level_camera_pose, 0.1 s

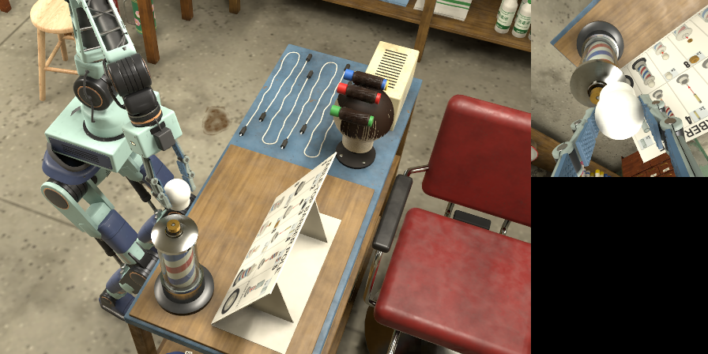R -179 1077 843, 24 94 -24, 72 0 70, 54. Base. Camera 1446, 1 77 63, 100 -1 0
R455769461524594476572500570054 B500500500

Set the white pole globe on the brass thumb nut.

R453772453522594473579500561048
